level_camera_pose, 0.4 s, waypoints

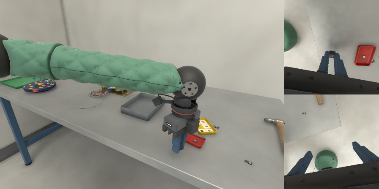R 365 135 160, 0 100 0, 84 0 -55, 110. L 117 340 373, 0 100 0, 77 0 64, 15. Camera 381, 1 40 91, 100 -1 0
R591534290500600500584500445110 L529585343500600500577500564015

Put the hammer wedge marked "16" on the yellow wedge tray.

L541576357500600500577500564000
